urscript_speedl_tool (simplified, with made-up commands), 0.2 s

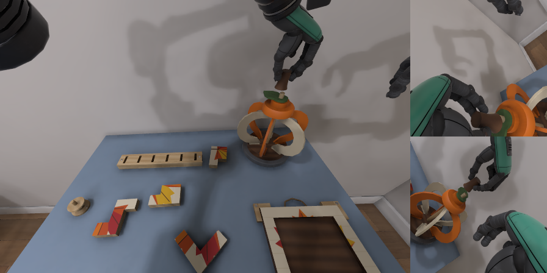R 338 134 209, 7 94 32, -56 -23 80, 55, tips 15 11 124, 23 82 125, 6 81 126, -10 40 66, -21 39 60. L 180 139 358, -3 97 23, -97 2 -22, 15, tips 15 -32 124, 24 -63 125, 6 -62 125, -10 -42 56, -22 -42 51. Base. Head 12 28. Camera 410, -4 68 74, 100 5 0

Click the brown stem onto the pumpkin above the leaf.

right: speedl(in_tool([0.000, 0.000, 0.002, 0.00, 0.00, 0.00]), a=5)
right: rq_move(108)
right: set_thumb([0.000, 0.000, 0.000])
right: set_index([0.000, 0.000, 0.000])
right: set_middle([0.000, 0.000, 0.000])
right: set_ring([0.000, 0.000, 0.000])
right: set_little([0.000, 0.000, 0.000])
left: speedl(in_tool([0.009, -0.057, 0.011, 0.00, 0.00, 0.00]), a=5)
left: rq_move(255)
left: set_thumb([0.000, 0.000, 0.000])
left: set_index([0.000, 0.000, 0.000])
left: set_middle([0.000, 0.000, 0.000])
left: set_ring([0.000, 0.000, 0.000])
left: set_little([0.000, 0.000, 0.000])
set_base([0.000, 0.000, 0.00])
set_head([0.00, 0.00])
